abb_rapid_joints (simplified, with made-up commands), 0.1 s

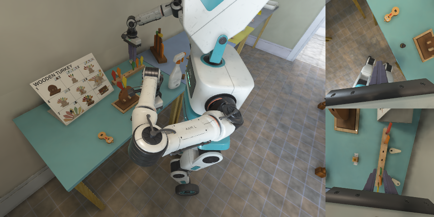R joints -42 123 18 82 -59 65 -48, 474 -499 139, 5 2 -100, 77 -64 3, 25. L joints 106 31 -94 126 -76 86 -56, 317 84 182, 0 0 -100, 50 -87 0, 0. Torso joints 359. Base. Camera 306 578 820, -6 -65 -75, -100 1 7
T_ROB_R: MoveAbsJ [-41.7,122.9,18.0,81.5,-59.1,65.2,-47.9], v10, fine, tool0;
T_ROB_R: g_MoveTo 25.1;
T_ROB_L: MoveAbsJ [106.1,31.1,-93.9,125.8,-76.4,85.6,-56.5], v10, fine, tool0;
T_ROB_L: g_MoveTo 0.0;
Set_torso [359.0];
Set_base [0.0,0.0,0.0];

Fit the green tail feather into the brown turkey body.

T_ROB_R: MoveAbsJ [-46.5,124.1,17.7,80.1,-60.1,62.0,-47.9], v300, fine, tool0;
T_ROB_L: g_MoveTo 0.4;
